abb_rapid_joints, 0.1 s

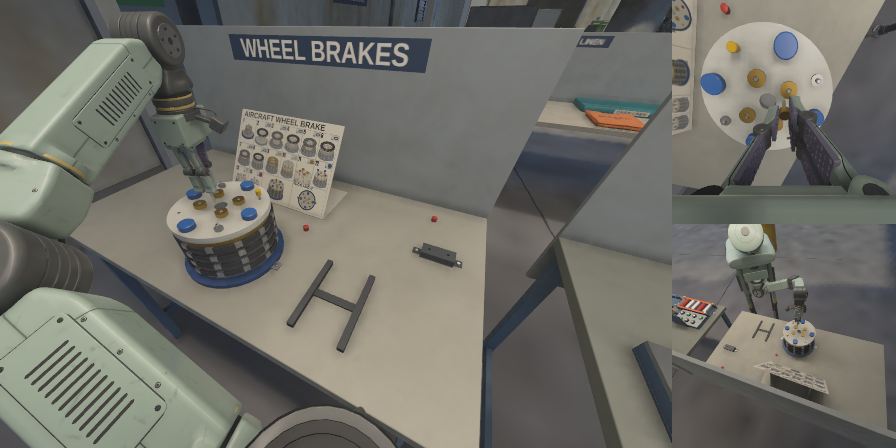R joints -61 111 70 72 74 115 87, 732 206 242, 0 -1 -100, -97 25 0, 12. Torso joints 620. Base. Head -8 40. Camera 240 -11 509, 76 -10 -64, -13 -99 0
MoveAbsJ [-61.1,111.0,69.8,71.9,74.2,114.8,86.6], vmax, fine, tool0;
g_MoveTo 11.8;
Set_torso [620.1];
Set_base [0.0,0.0,0.0];
Set_head [-7.7,40.0];

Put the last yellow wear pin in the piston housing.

MoveAbsJ [-61.0,110.9,72.0,63.0,78.2,114.9,96.3], vmax, fine, tool0;
g_MoveTo 9.0;
